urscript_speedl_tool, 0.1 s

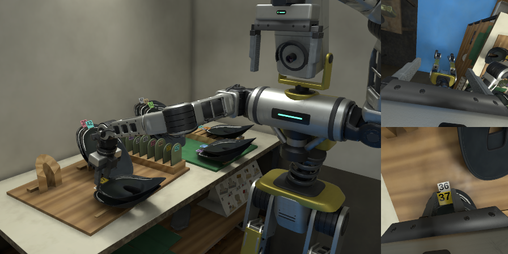R -316 559 1080, -24 96 15, 54 0 84, 31. L 184 97 672, 0 100 0, -78 0 63, 110. Base. Camera 628, 0 31 95, 100 -1 0

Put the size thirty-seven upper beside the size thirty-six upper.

speedl(in_tool([-0.001, -0.002, 0.013, 0.00, 0.04, 0.00]), a=5) # right
rq_move(253) # right
speedl(in_tool([0.000, 0.000, 0.000, 0.00, 0.00, 0.00]), a=5) # left
rq_move(0) # left
set_base([0.000, 0.000, 0.00])
